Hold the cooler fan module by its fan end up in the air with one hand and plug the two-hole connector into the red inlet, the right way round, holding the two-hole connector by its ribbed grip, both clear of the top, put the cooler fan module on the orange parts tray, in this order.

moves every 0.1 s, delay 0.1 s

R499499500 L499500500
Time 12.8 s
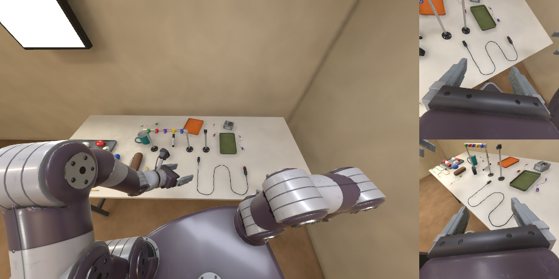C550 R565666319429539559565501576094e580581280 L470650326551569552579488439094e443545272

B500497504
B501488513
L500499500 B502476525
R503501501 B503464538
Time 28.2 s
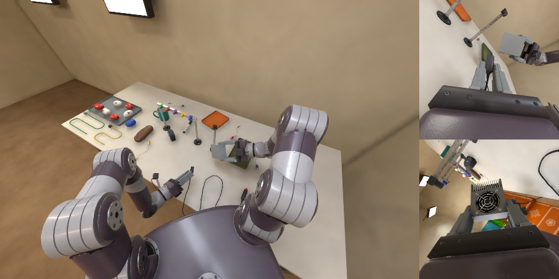C550 R511641351411538524510569428070e552558309 L476661330569508572555429456020e433589300

R459494504485507511500 L500489505501500494500
R461494505485507511500 L503487515501500497500
R468495505488506509500 L504486521
R477495503492504506500 L503487522
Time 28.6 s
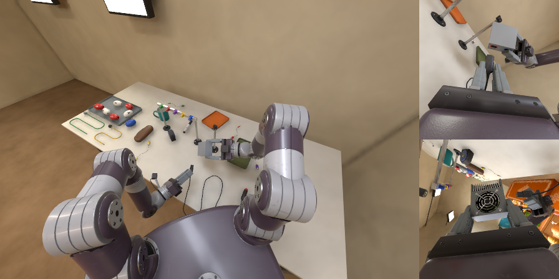C550 R494639353408530526493552415070e544559313 L476657332569502572548425455020e433588300

R487496500496502503500 L502490517
R495498499 L502492511
R500499499500500501500 L501495505
L500497502
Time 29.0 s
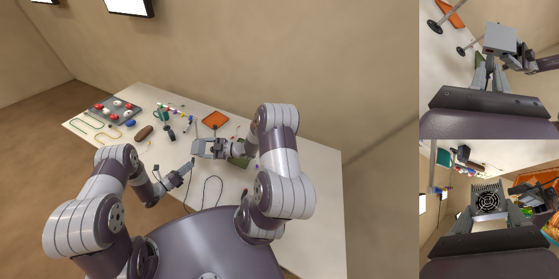C550 R487638354408527528487545412070e540559313 L477653339569502572548425455020e436584301

R500499499 L500499500
hold
hold
hold
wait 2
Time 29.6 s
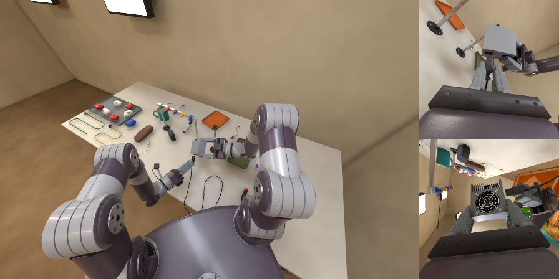C550 R488638354408526528486545412070e540559314 L477653340569502572549425455020e436583301

R501499499 L501500499
hold
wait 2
L501501500500499497500
L502503501499499495500
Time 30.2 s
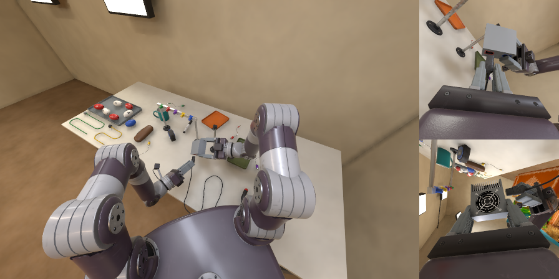C550 R488638354408526528486545412070e540559314 L478653340569502572549425455020e437583301

L502502502
L501499503
R500499499 L500497503
L500497502
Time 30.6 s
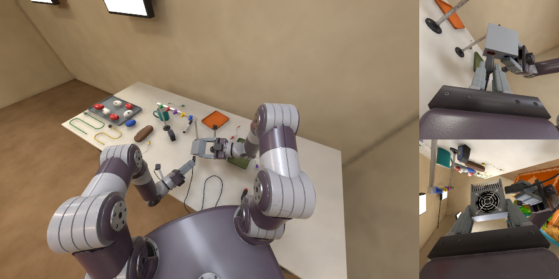C550 R488638354408526528486545412070e540559314 L478654341569499573546422456020e438586302

L500498501
L501498501
L500498502
L500498502
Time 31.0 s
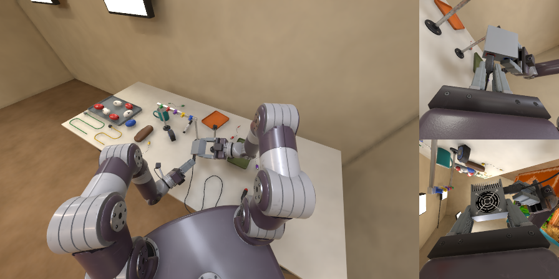C550 R488638354408526528486545412070e540559314 L479653342569499573546422456020e438585302

L500497503501500500500
L500497505
L500497504
R499500497 L500497502501500500500
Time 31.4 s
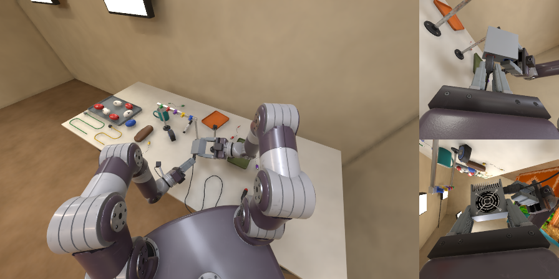C550 R488637355408526529486545412070e540559314 L479653344569499572546423456020e438584302

hold
hold
L500499499500501498500
L500500497500502496500
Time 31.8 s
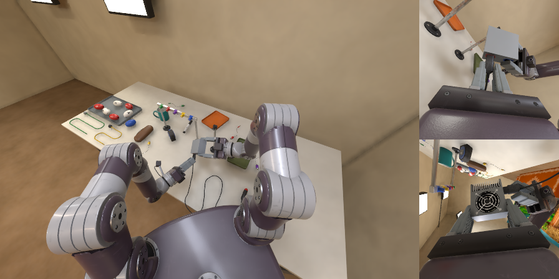C550 R488637355408526529485546412070e540559313 L479653344569500572546423456020e438584302

hold
L500498499
L500497502
L500496504
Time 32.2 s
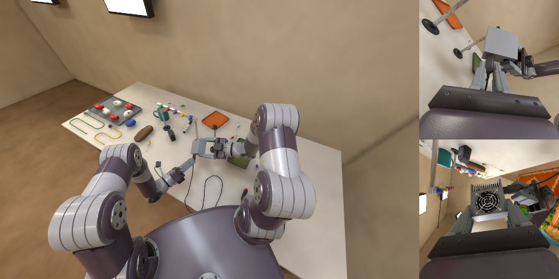C550 R488638355408527528486545412070e540559313 L479653343570498571543422455020e438585303

hold
L500497502501500499500
hold
hold
L500499499501498501500
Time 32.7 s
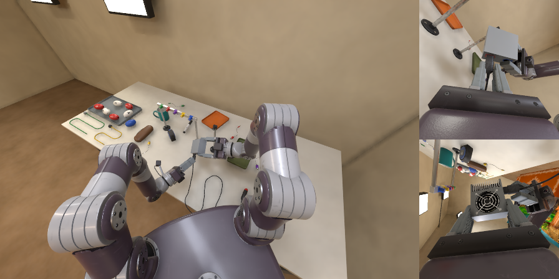C550 R488637355408526529485546412070e540559313 L479653344571498571543422455020e437585303

L499500496501497504500
L500500497501497505500
L500499499501498505500
L500498500501499504500
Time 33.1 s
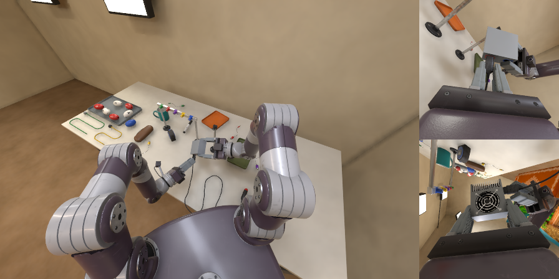C550 R488638354408526527486545412070e540559314 L478653344568501573548424456020e438584302

L500498501501499503500
hold
L500498502500500500500
L500498503500500499500
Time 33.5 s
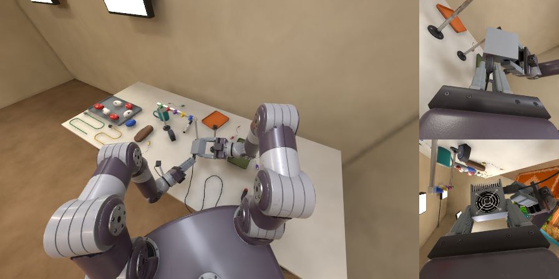C550 R488638355407526528486545412070e540560314 L478652344568502574551426456020e439582301

hold
L500498501501500499500
L500498501
hold
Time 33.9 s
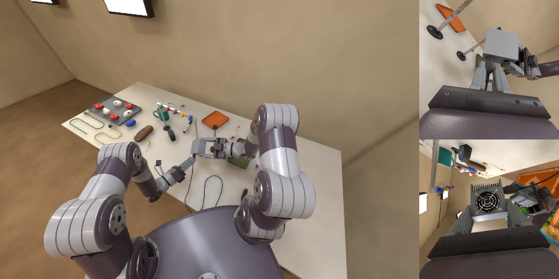C550 R488637355408526529486545412070e540559314 L478652345568502573550426455020e439582301

hold
L500497503
L501495506
L501494508502500500500
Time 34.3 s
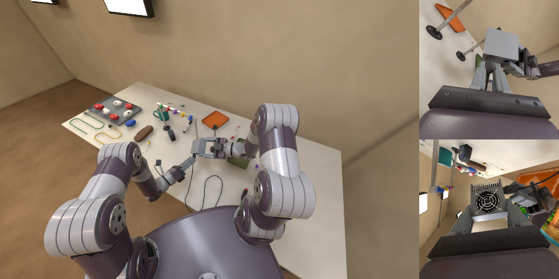C550 R488637355408526529485546412070e540559314 L479652345569502573550426455020e439582301

L501494509503501500500
L500494510
L500494510
L500494509503500500500
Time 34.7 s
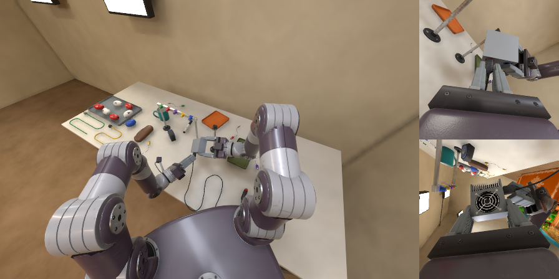C550 R488637356408525531484547413070e540559313 L479651348570501571549426453020e438582302

L500494508504500500500
L501494507
L501495505501498499500
L501497501499497499500
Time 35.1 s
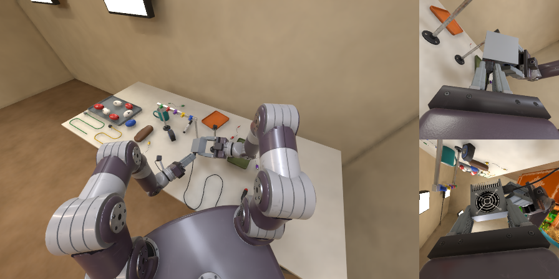C550 R488637356408525531483547413070e540559313 L479651349571500571549428451020e438582302

L500498496498496498500
L500500492497496498500
L500501491497497498500
L501501493498498499500
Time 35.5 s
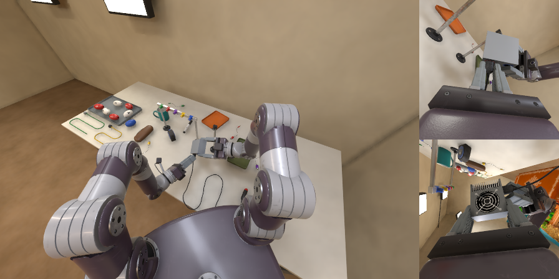C550 R488637354407526527486545412070e540559314 L479651347568502574550425456019e439581301

hold
hold
hold
L500499500501501500500
L499498501501501500513
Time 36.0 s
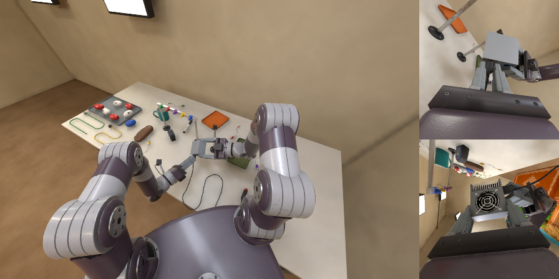C550 R488638354407527526488544411070e540559314 L479652346566503575550424458019e440581301

L499498501
hold
hold
L498499497
